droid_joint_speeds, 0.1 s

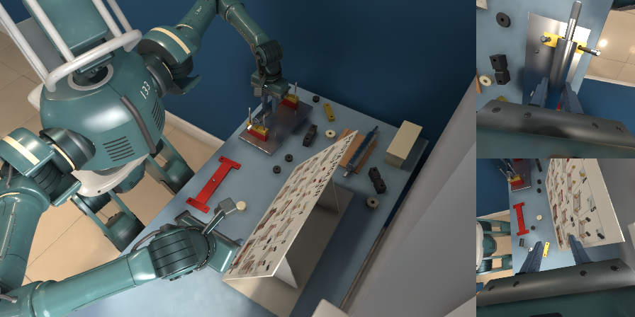R joints 102 45 -87 97 -56 75 -40, 458 -90 278, -7 57 -82, 100 5 -5, 50. L joints 88 111 -97 136 -96 83 -67, 235 416 97, 1 0 -100, -100 4 -1, 29. Torso joints 327. Base. Camera 698 -301 950, -40 45 -80, 81 59 -7

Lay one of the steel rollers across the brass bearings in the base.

[0.00, 0.00, 0.00, 0.00, 0.00, 0.00, 0.00, 0.54, -0.03, 0.03, 0.00, -0.11, 0.00, -0.04, -0.14, 0.83, 0.000, 0.000, 0.000, 0.00]
